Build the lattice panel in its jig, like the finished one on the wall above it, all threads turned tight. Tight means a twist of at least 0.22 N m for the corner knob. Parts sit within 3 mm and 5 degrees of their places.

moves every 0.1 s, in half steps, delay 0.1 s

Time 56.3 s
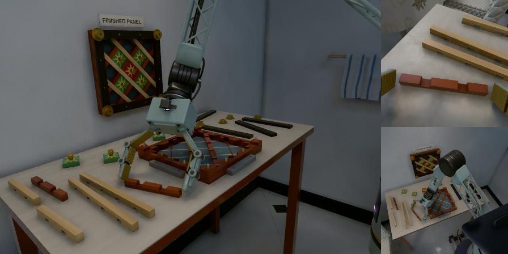C517 R472585406473575439408500540176e539414443

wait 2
R507482514
R513466525503498499500
R515454526513492495500
R508460517527486488500
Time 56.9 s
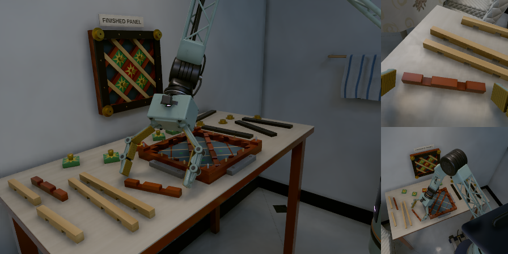C517 R473581409473575439408500540176e542411444

R502466505537482485500
R496474498540480487460
R494482493542478488460
R494480493544478489460
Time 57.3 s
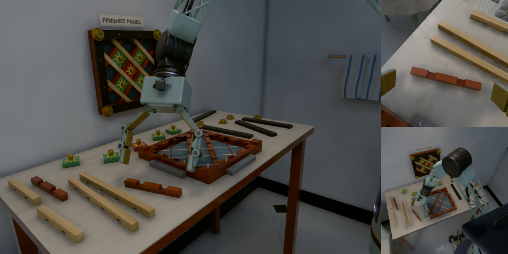C517 R474574411486588454404500529176e549401433

R492480492544470493460
R493480491543458497460
R493484491538444499460
R492490492528436501460
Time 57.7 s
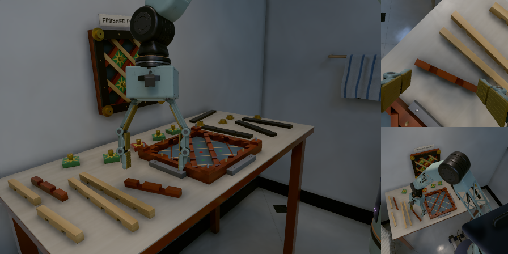C517 R474571410497597476401499512130e551397417

R494494493516430503460
R496498494510430502460
R496498494507430503460
R496500494507430503463
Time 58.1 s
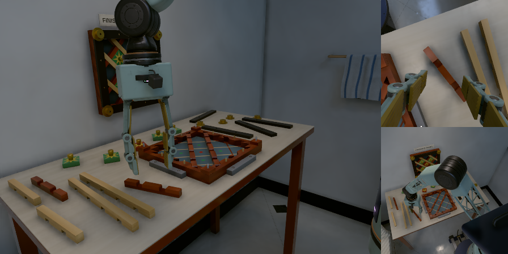C517 R472569408502600493409500459065e550397409

R497498492505430504500
R497498492505434504500
R497498497505442504500
R497500497503456503500
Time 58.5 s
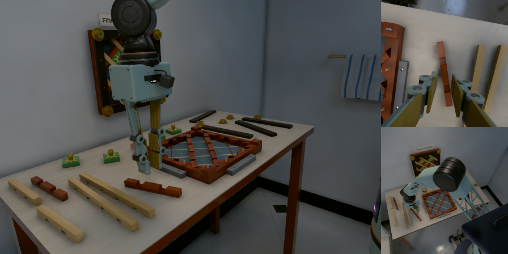C517 R472568406502600498440500420029e550397406

R499500497501472503500
hold
hold
hold
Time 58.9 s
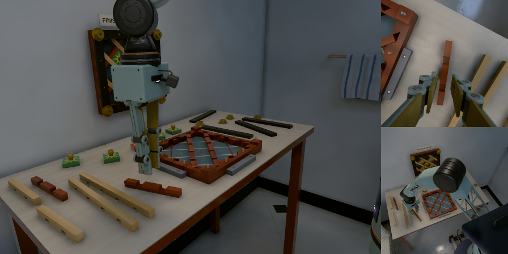C517 R471568406500600500460500408029e551396405

R500518500
R499538502
R499554502
R500552500
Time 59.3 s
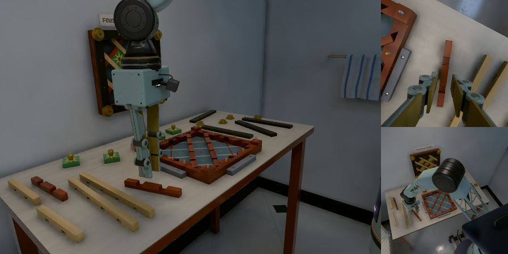C517 R471572406500600500460500408029e549398405

R500546500
R500536500
R500520500
hold
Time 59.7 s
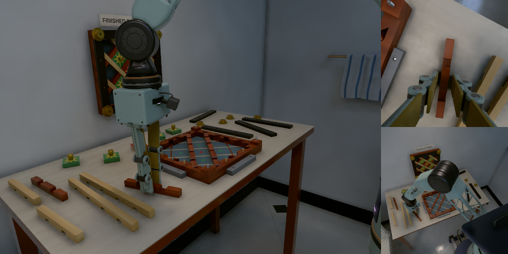C517 R471582406500600500460500409029e543403405

hold
R500500500500500500472
hold
hold
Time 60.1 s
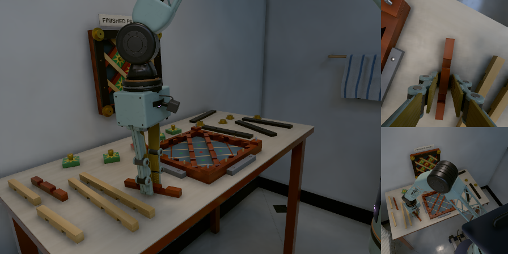C517 R471582406500600500460500409029e543404405

hold
hold
hold
hold
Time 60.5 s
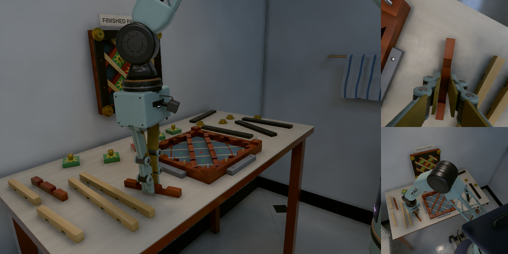C517 R471582406500600500460500409015e543404405

hold
R500492500
R500484500
R502478501
R500482500
R500490500
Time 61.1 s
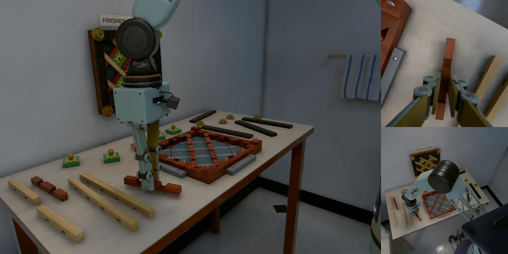C517 R471580406500600500460500409015e544402405

hold
hold
R500500500
R500496500
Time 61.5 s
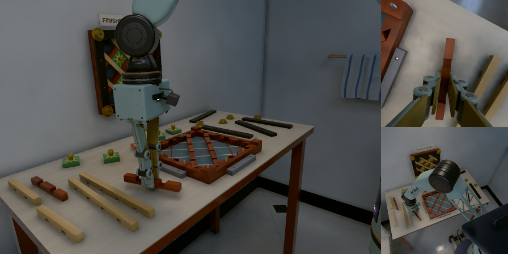C517 R471578406500600500460500409015e545402405

R500476500
R501452503
R505432519500510500500
R506428542500524500500
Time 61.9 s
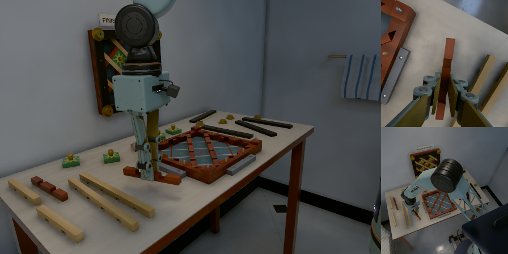C517 R471572407500600500459500409015e548399405

R511450570498538499500
R514480593499550497500
R516500605501556498500
R516500605503556499500
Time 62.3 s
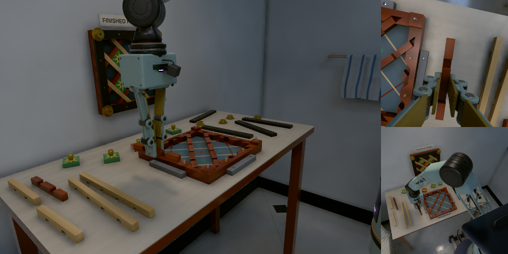C517 R474563419499600499438499422015e555393413

R516498605504556500500
R516500605503556499500
R517502603503556499500
R517504603503556499500
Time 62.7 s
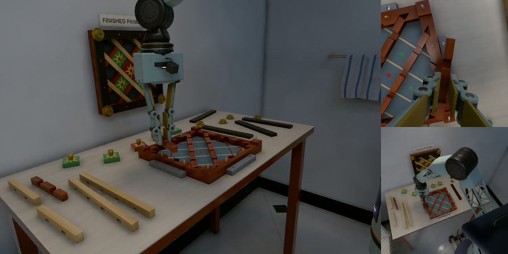C517 R477563441500600499412499453015e557393425

R513518595504552500500
R512532584504544500500
R508544551504528500500
R505544524504512500500
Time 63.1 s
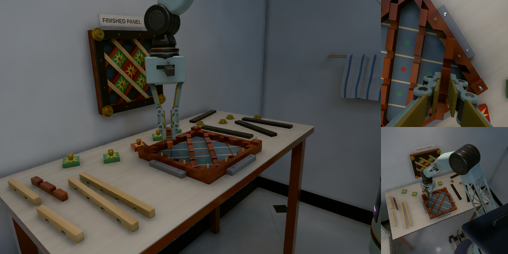C517 R480566461500600499401500489015e557396437

R501530503
R499512497502500501500
R499500497
hold
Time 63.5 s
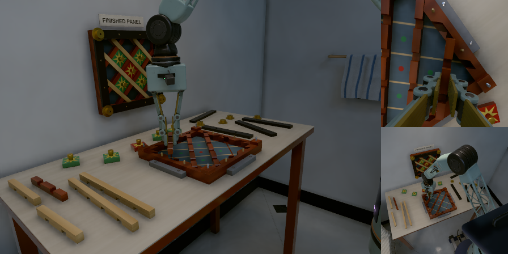C517 R481573464500600500400500495015e554399439

hold
R500506500
R500514500
R500518500
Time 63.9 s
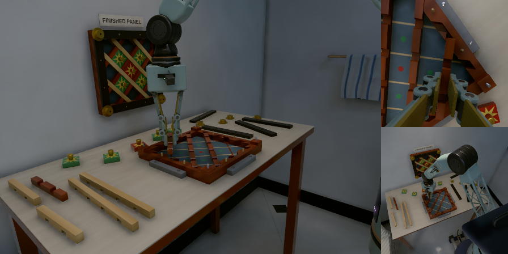C517 R481573464500600500400500495015e554399439

R500516500
R500518500
R500522500
R500524500
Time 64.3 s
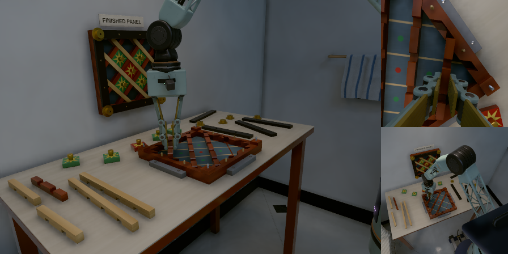C517 R481577464500600500400500495015e552401440

R500518500
hold
R500502500
hold
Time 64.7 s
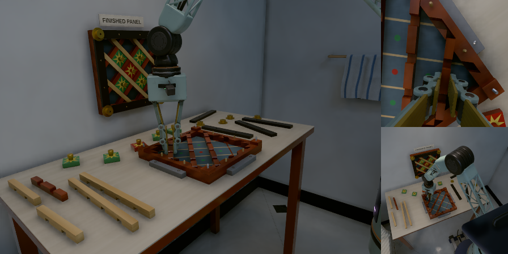C517 R481580464500600500400500495015e550403441

hold
R500500500500500500510
hold
hold
hold
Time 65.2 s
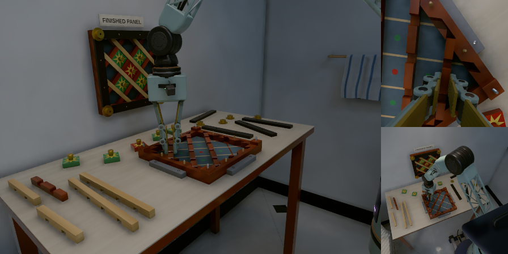C517 R481580464500600500400500495017e550403441

hold
hold
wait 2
R500474500
R498448499
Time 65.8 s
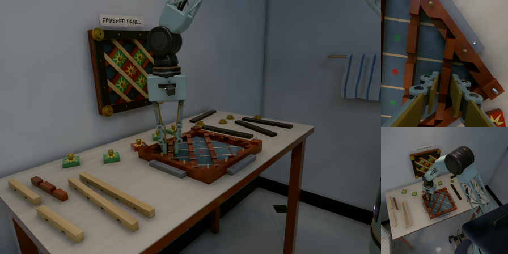C517 R481580464500600500400500495025e550403441

R489422491500496500500
R473420482501492498503
R448438464501484498500
R426468450501476498500
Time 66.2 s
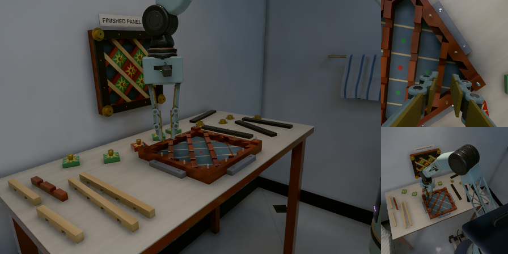C517 R477565461499600500400499491028e556396437

R412494440499472497500
R410500437500472500500
R410502437499472502500
R410502437499472502500
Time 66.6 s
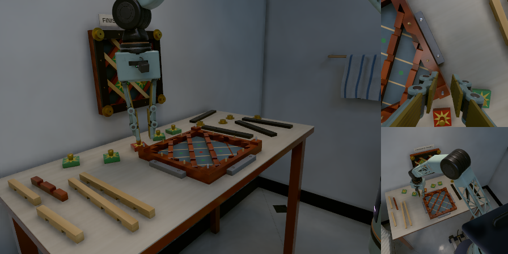C517 R459562449501600501404501472028e548401430

R411502440498472504500
R409504439498470504500
R411502440498470504500
R409504439498472504500
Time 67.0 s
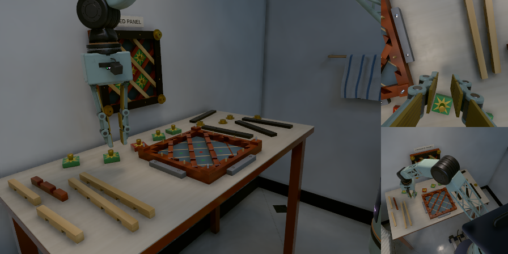C517 R441562437501600501412502452028e538410423

R411502440498472504500
R409502439498472504500
R410502437498472504500
R411504438498472504500
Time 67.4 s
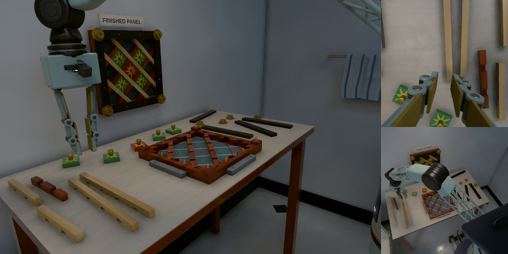C517 R424562426502600501422502437028e527422416

R412508440498472504500
R417516445498474504500
R440526461498482504500
R466534477500490504500
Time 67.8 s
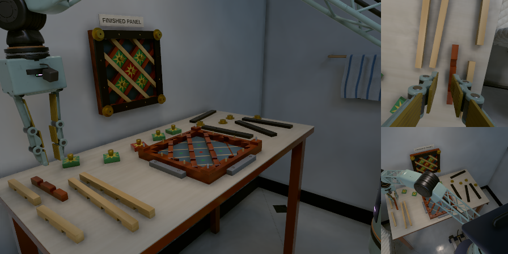C517 R405564412502600500437501422028e516437409

R486526492
R494512498498498504500
R499500502
hold
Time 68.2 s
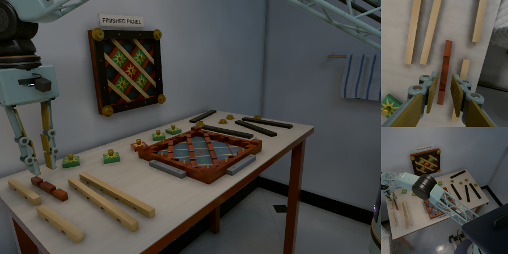C517 R402568410501600501440501420028e512443407

R500504500
R500518500
R502538501
R502550501
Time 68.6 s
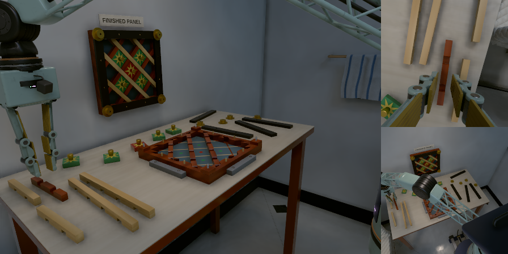C517 R402570410500600500440500420028e512443408

R500550500
R500544500
R500536500
R500520500
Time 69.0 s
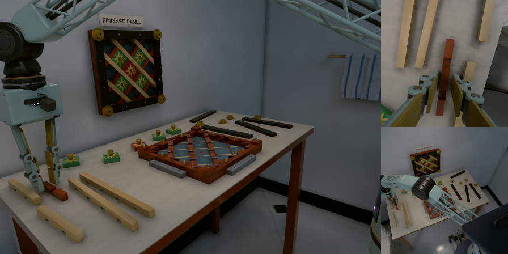C517 R402580410501600500440500420028e510448408

hold
hold
R500498500499500502472
hold
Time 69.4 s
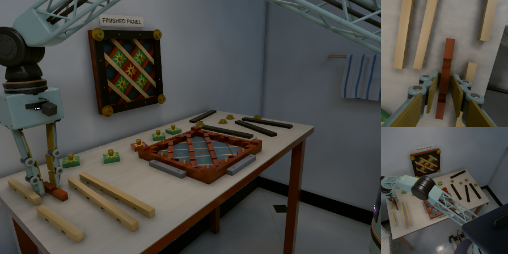C517 R402582410500600500440500420028e510449408

R500498500500500500500
hold
hold
hold
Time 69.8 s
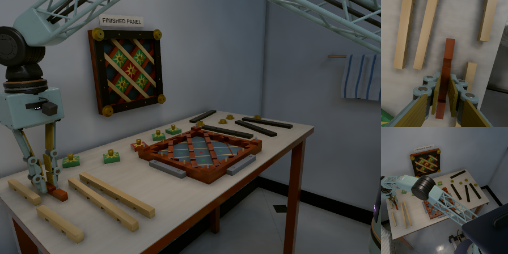C517 R402582410500600500440500420015e510448408

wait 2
R500474500
R502446501
R511416505500502500500
R524412510500506500500
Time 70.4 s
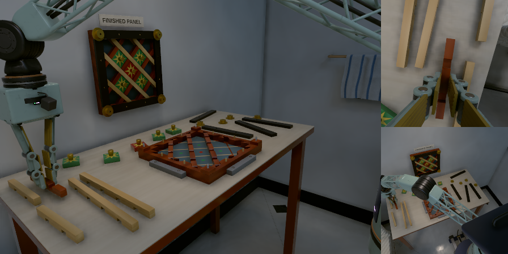C517 R402576410500600500440500420015e511445408

R555432524501510498500
R583464536499516497500
R598492545499518497500
R603496544499520497500
